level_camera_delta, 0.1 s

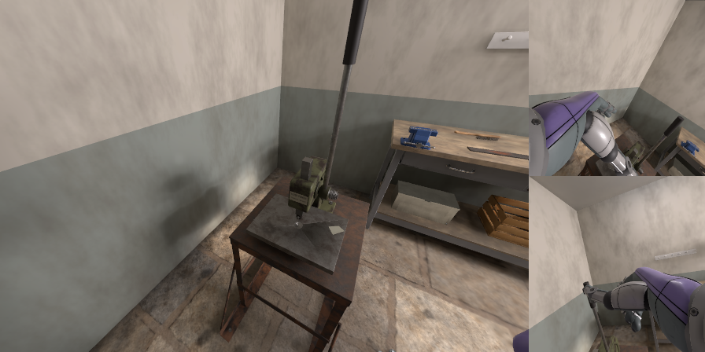R 259 -106 193, -45 56 69, 60 -39 70, 10, tips 78 41 107, 21 106 124, 6 28 84, -8 23 86. L -103 -153 193, 69 56 45, 53 2 -85, 96, tips 15 12 123, 21 -106 124, 4 -106 125, -13 -107 122. Camera 656, 0 56 83, 100 0 0

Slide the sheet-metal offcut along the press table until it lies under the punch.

R517537533497500494499t506502495m500501494r500500494 L500500500
